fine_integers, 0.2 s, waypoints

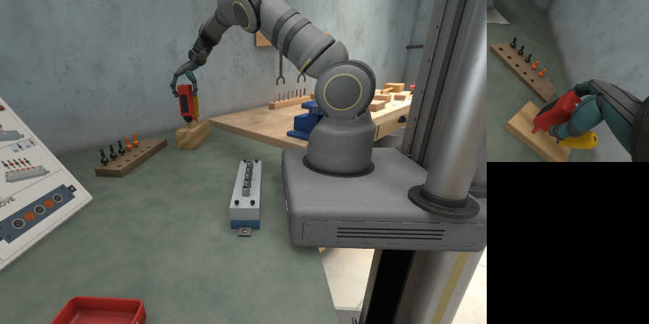R 503 -360 1055, 0 0 -100, 100 -8 0, 56, tips 13 5 104, 20 74 105, 5 74 105. Base. Camera 214 516 1167, 10 -91 -39, -100 -9 -4
50325,-35983,105519,-23034,-21352,-75,5577,1301,525,10423,2009,7354,10548,544,7370,10513,0,0,0

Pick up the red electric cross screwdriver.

50331,-35972,104398,-23033,-21363,-75,5566,1315,489,10423,2012,7332,10549,548,7350,10511,20,5,0
